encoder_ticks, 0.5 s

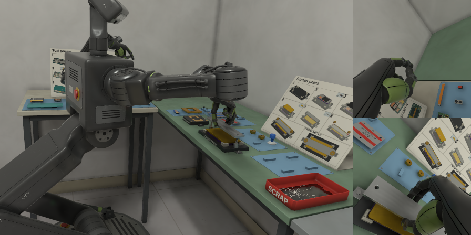R joints 108 56 -104 126 60 -83 85, 458 -224 71, 1 -5 -100, 97 -23 3, 38, tips 14 20 124, 23 73 125, 6 73 125, -10 43 56, -22 42 51. L joints 1 69 56 134 62 -108 35, 327 468 230, 31 15 -94, -85 -39 -34, 0, tips 33 -78 94, 29 -110 121, 5 -40 64, -10 -37 59, -22 -38 55. Torso joints 233. Base. Camera -331 -1019 403, 55 78 -28, 83 -55 8
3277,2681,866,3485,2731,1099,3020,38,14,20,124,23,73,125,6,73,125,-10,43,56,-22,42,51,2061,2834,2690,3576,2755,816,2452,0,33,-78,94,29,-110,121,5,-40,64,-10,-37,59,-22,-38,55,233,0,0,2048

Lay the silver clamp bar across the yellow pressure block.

3274,2664,860,3486,2720,1078,3032,23,17,49,115,22,57,121,5,58,120,-10,43,55,-22,42,51,2061,2834,2690,3577,2755,816,2452,0,33,-78,95,29,-110,121,5,-40,64,-10,-37,58,-22,-38,55,233,0,0,2048
